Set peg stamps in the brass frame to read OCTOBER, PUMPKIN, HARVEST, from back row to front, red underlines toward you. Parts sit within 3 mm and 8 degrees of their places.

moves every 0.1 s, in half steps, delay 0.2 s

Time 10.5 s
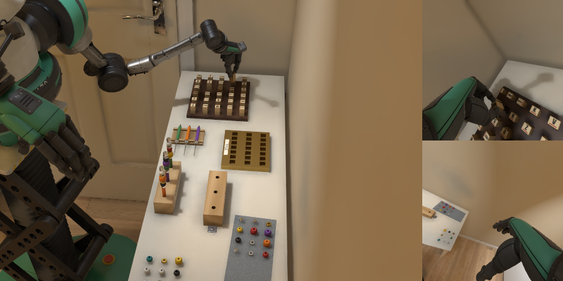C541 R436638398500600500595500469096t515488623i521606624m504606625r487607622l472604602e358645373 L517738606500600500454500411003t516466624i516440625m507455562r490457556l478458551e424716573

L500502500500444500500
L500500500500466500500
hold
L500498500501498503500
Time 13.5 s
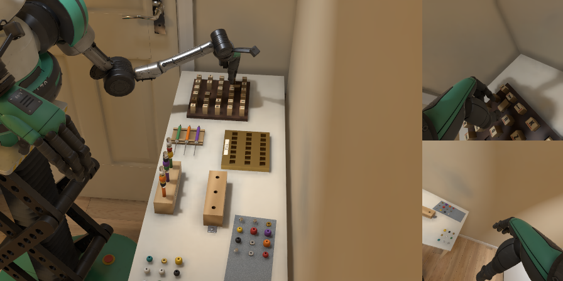C541 R436638398500600500595500469096t515488623i521606624m504606625r487607622l472604602e358645373 L517742606500600500462500407011t515472624i516435625m507457567r490458558l478459553e424716571

L500498500500568500500m500500502r500500502l500500502
L500498500498568499500m499500502r500500502e461492546
L500498500498566499500
L500500500498566499500r500500502l501500501
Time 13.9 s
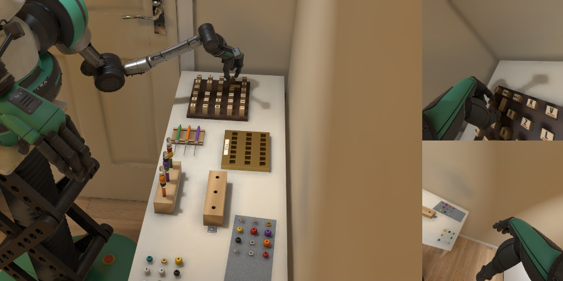C541 R436638398500600500595500469096t515488623i521606624m504606625r487607622l472604602e358645373 L517742605499600501424500435012t515472624i515434625m507457573r490459563l478460557e416716580

L500500500500568500500m500500501
L499500502500568500500l500500501
L499498502500562500500l500501501
L500500500498554499500
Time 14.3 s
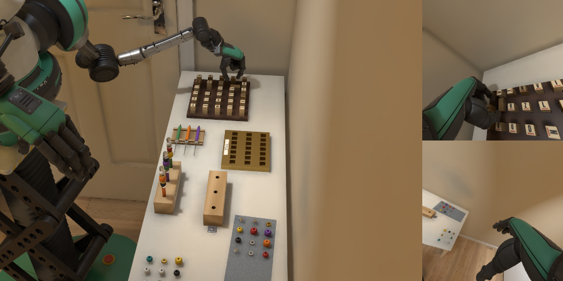C541 R436638398500600500595500469096t515488623i521606624m504606625r487607622l472604602e358645373 L517742605500600501403500478012t515472624i515433625m506457574r490459565l479460558e412712589

L500500500498534499500
hold
L500500500500502500500
hold
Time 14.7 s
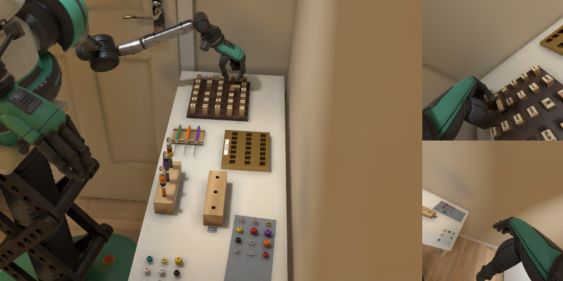C541 R436638398500600500595500469096t515488623i521606624m504606625r487607622l472604602e358645373 L517742606500600500400500509012t515472624i515433625m506457574r490459566l478461559e413709593

L500498500
L500492500500490500500
L502486501500480500500
L504488500500460500500
L507492500500444500500
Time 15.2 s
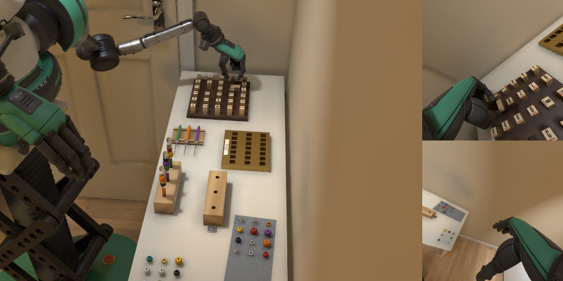C541 R436638398500600500595500469096t515488623i521606624m504606625r487607622l472604602e358645373 L517741606500600500400500505012t515472624i515433625m506457574r490459566l478461559e413710593

L507498500500436500500
L507498500500434500500
L506500499500434500500
L506500499500434500500
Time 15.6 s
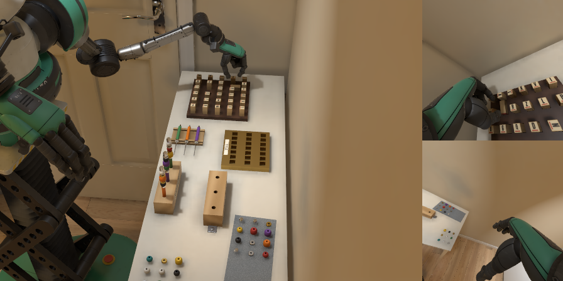C541 R436638398500600500595500469096t515488623i521606624m504606625r487607622l472604602e358645373 L519740606500600500406500467012t515472624i515433625m506457574r490459566l478461559e415713586

L504500500500434500500
L504500500500434500500
L506500499502434501500
L506502499502434501500
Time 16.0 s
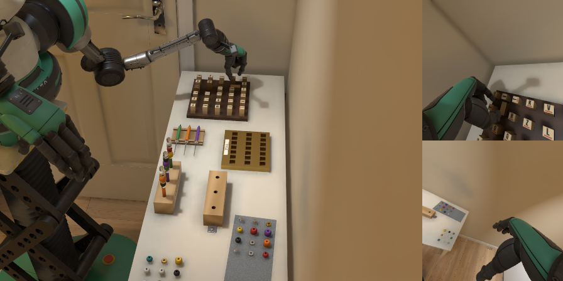C541 R436638398500600500595500469096t515488623i521606624m504606625r487607622l472604602e358645373 L520739606501600500431500428012t515472624i515433625m506457574r490459566l478461559e421715578

L507504500500434500500
L509504501500438500500
L507510500499452502500
L504512500502470501500
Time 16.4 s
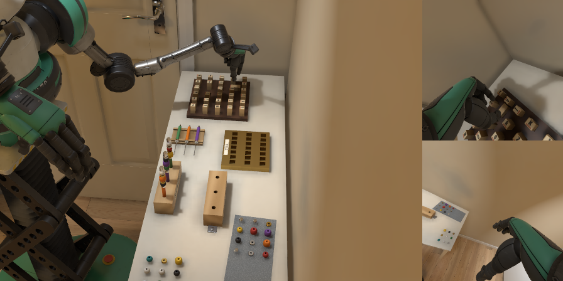C541 R436638398500600500595500469096t515488623i521606624m504606625r487607622l472604602e358645373 L521740606501600500471500404012t515472624i515433625m506457574r490459566l478461559e432713570

L500510500502486501500
L500504500
hold
hold
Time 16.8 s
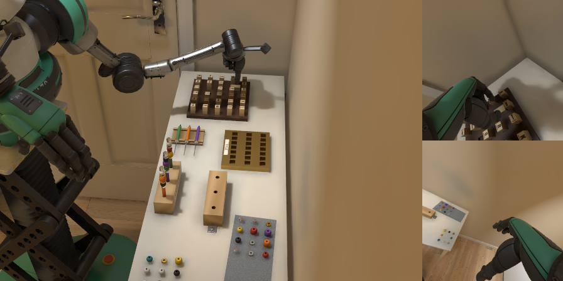C541 R436638398500600500595500469096t515488623i521606624m504606625r487607622l472604602e358645373 L522742606500600501490501401012t515472624i515433625m506457574r490459566l478461559e436711568

L503510499
L506522499
L506530499498502499500
L504532498498504499500
